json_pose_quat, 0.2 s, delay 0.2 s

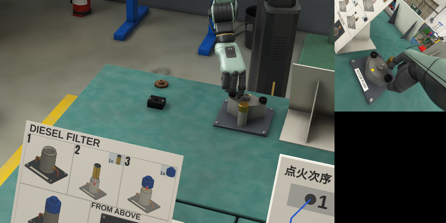R 71 368 93, 0 0 -100, -20 98 0, 13, tips 8 34 149, 32 80 150, 8 53 84, -13 50 75. Base. Camera 312 1957 1099, -1 -82 -57, -100 0 2
{"arm": {"position": [0.071, 0.368, 0.093], "rotation": [0.001, -0.098, 0.995, 0.002], "gripper": 0.013, "thumb": [0.008, 0.034, 0.149], "index": [0.032, 0.080, 0.150], "middle": [0.008, 0.053, 0.084], "ring": [-0.013, 0.050, 0.075]}, "base": [0.000, 0.000, 0.000]}

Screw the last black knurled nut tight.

{"arm": {"gripper": 0.000, "thumb": [0.010, 0.052, 0.148], "index": [0.033, 0.063, 0.148]}}
